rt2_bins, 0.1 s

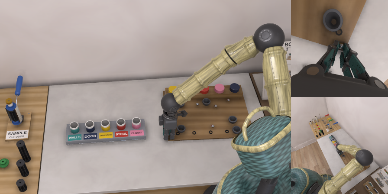R 625 -103 31, 0 0 -100, -86 51 0, 15. Base. Camera -207 633 1551, 54 -39 -75, -59 -81 0

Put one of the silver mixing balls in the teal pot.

0 129 130 138 128 128 128 226 128 128 128
